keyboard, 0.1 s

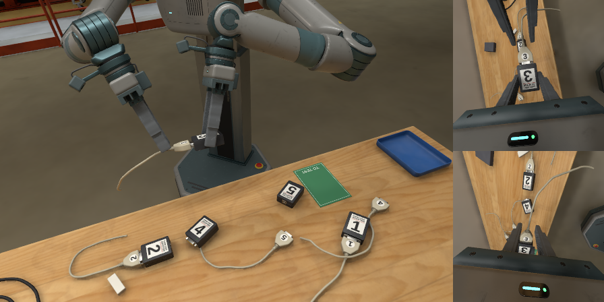R -174 410 511, 38 88 -29, -27 41 87, 36. L -74 422 535, -22 86 -46, -25 40 88, 49. Camera 645, -5 65 75, 100 7 0

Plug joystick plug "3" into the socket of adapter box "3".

R> a17 r9 w4 L> d1 w1 x10
